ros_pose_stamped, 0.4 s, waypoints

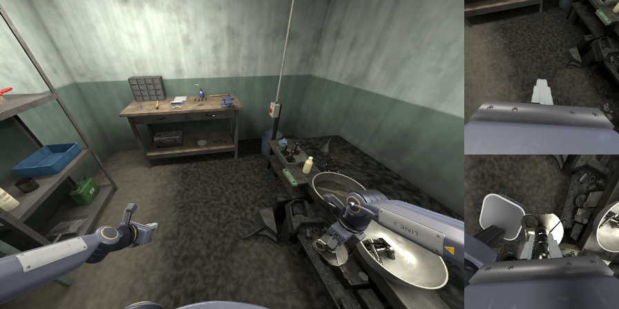R 351 -332 443, 1 0 -100, 54 -84 1, 23. L 371 357 407, 65 -12 -75, -18 -98 0, 0. Base. Head 5 36. Camera 59 8 1018, 81 7 -59, 9 -100 0
right_pose: {position: {x: 0.3513, y: -0.3323, z: 0.4428}, orientation: {x: 0.959, y: 0.284, z: 0.002, w: 0.003}}
right_gripper: {position: 0.0235}
left_pose: {position: {x: 0.3710, y: 0.3567, z: 0.4065}, orientation: {x: 0.931, y: -0.083, z: 0.354, w: 0.031}}
left_gripper: {position: 0.0000}
base: {forward: 0.0000, left: 0.0000, turn_left: 0.000}
head: {pan: 0.086, tilt: 0.627}

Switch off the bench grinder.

right_pose: {position: {x: 0.3515, y: -0.3329, z: 0.4458}, orientation: {x: 0.959, y: 0.283, z: 0.001, w: 0.003}}
right_gripper: {position: 0.0000}
left_pose: {position: {x: 0.3712, y: 0.3562, z: 0.4067}, orientation: {x: 0.931, y: -0.083, z: 0.354, w: 0.031}}
base: {forward: 0.0036, left: 0.0289, turn_left: 0.264}
